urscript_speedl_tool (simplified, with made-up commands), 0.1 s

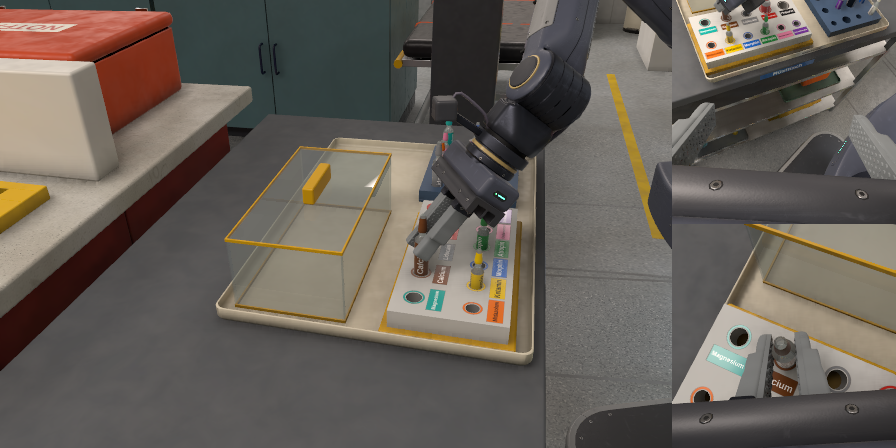R 86 401 629, -61 78 -13, -21 0 98, 17. L 422 206 481, -50 66 56, 70 -8 71, 110. Camera 1287, -2 51 86, 100 4 0

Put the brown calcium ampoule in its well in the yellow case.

right: speedl(in_tool([-0.023, -0.002, 0.031, 0.00, 0.00, 0.00]), a=5)
right: rq_move(223)
left: speedl(in_tool([0.000, 0.000, 0.000, 0.00, 0.00, 0.00]), a=5)
left: rq_move(0)
